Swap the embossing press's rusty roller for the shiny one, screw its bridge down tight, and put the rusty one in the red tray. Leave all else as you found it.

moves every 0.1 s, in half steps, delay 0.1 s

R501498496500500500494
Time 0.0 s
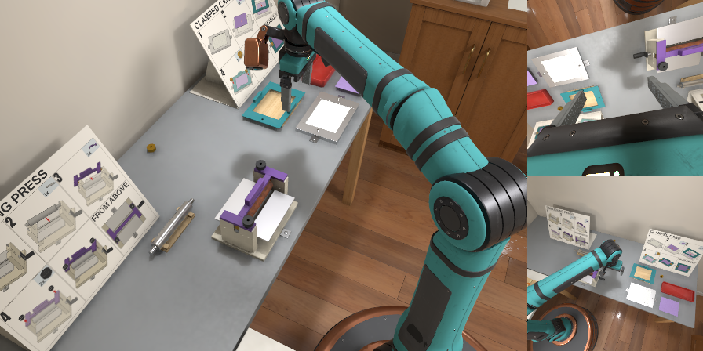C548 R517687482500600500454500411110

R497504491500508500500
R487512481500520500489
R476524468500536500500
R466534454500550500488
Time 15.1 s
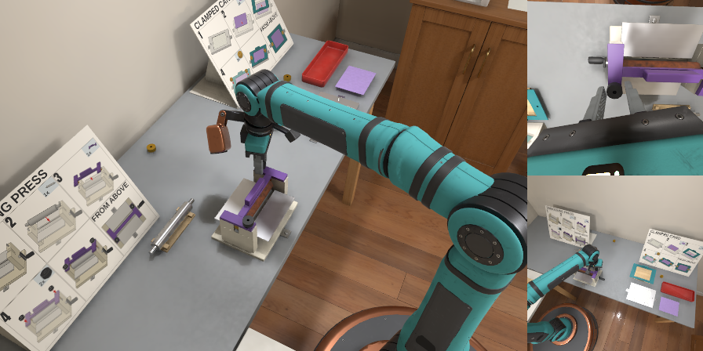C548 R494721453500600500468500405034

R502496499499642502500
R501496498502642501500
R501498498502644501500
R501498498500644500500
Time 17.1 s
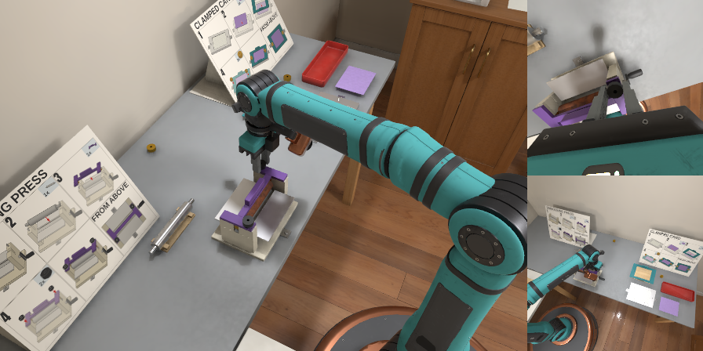C548 R495721453500600501560500580026

hold
R501498498500492500500
R501496498500454500500
R501496498500410500500
R501496498500378500500
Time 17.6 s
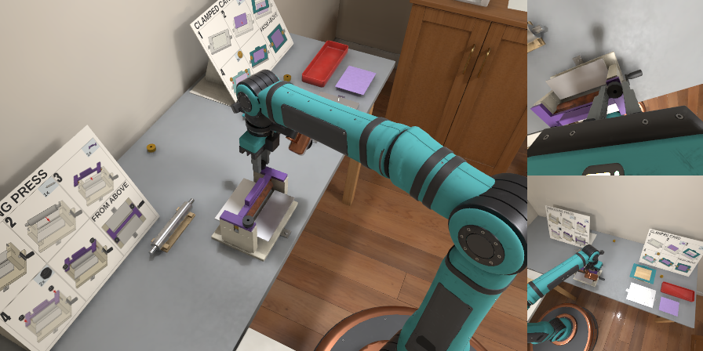C548 R495721453500600501554500584026

R501496496500366500500
R501496496500362500500
R501496496500362500500
R501496496500360500500
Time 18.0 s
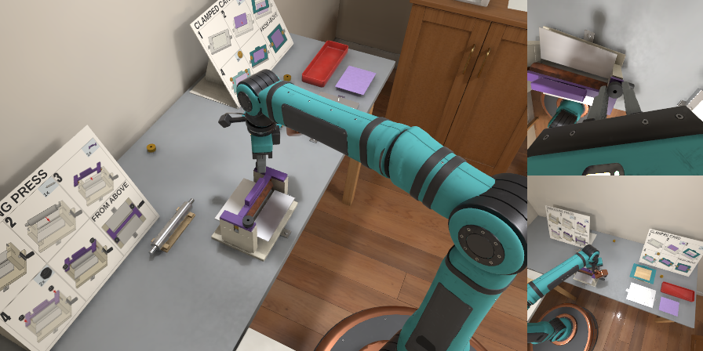C548 R495721454500600500483500599026

R501496496501360498500
R501496496501360498500
R501496496501360498500
R502496494500360500500
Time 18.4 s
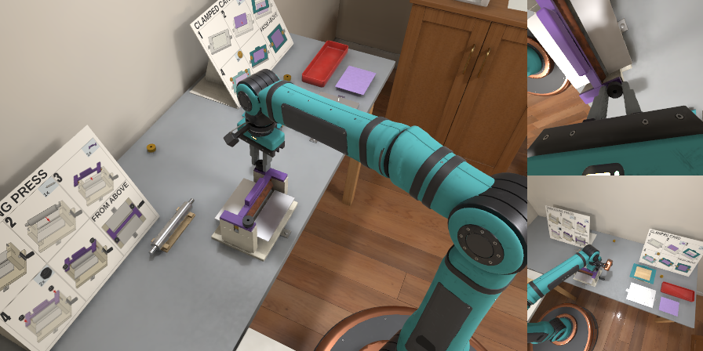C548 R495721454500600500417500555026

R502496494500360500500
R502496494500360500500
R502496494500360500500
R502496494501360498500
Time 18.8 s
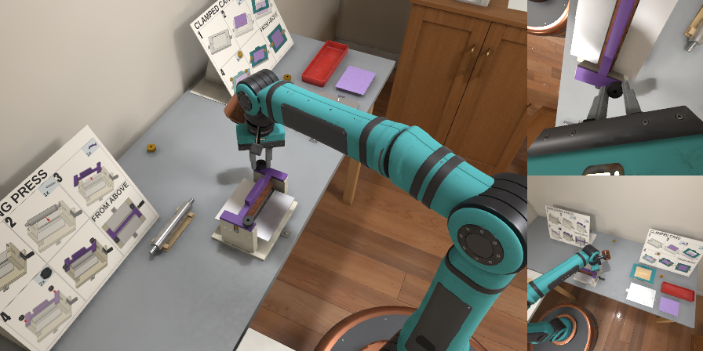C548 R494721454500600500403500477026

R502496494501360498500
R504496495501360498500
R504496495501360498500
R504496495501360498500
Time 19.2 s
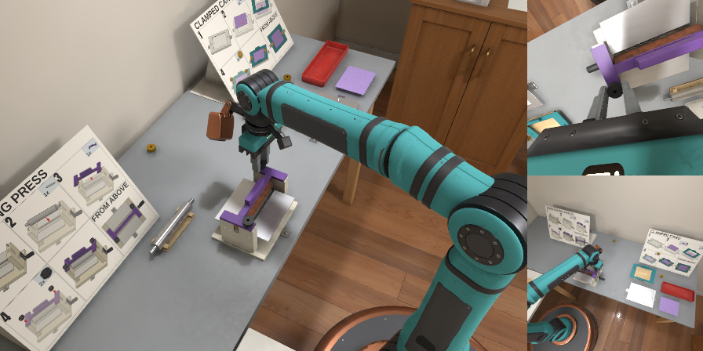C548 R494721454499600500450500413026

R504496495501360498500
R503496497501360498500
R503496497501360498500
R503496497501360498500
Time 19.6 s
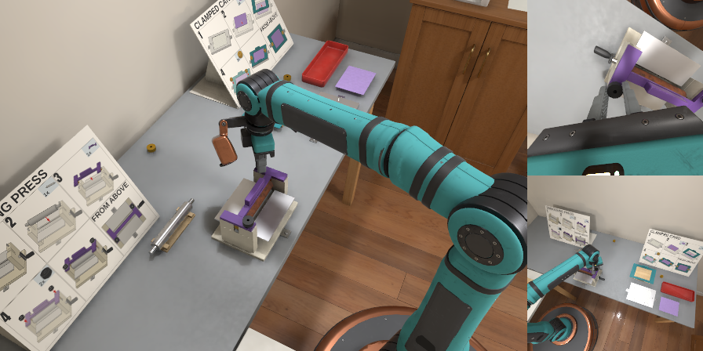C548 R494721453499600500529500404026

R503496497501360498500
R503496497502360499500
R503496497502360501500
R503496497502360501500
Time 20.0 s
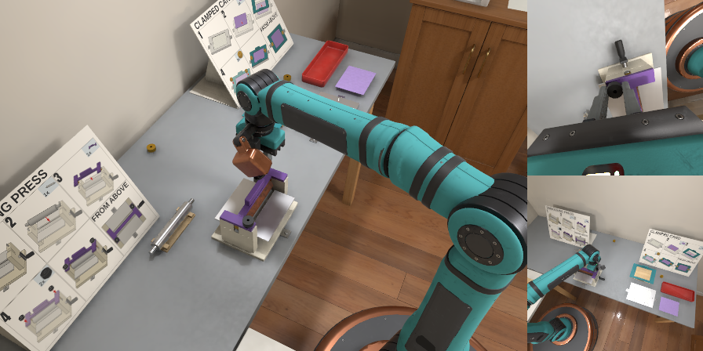C548 R494720453500600500590500456026

R502496499500366500500
R502498499500394500500
R501498498500426500510
R501498498500460500508
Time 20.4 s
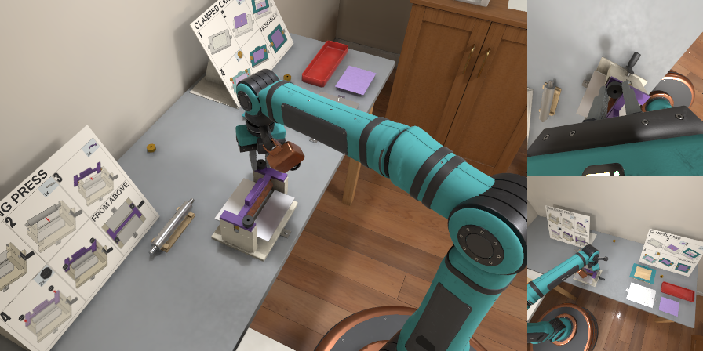C548 R494720453500600500595500530026

hold
R501498498502494501500
hold
hold
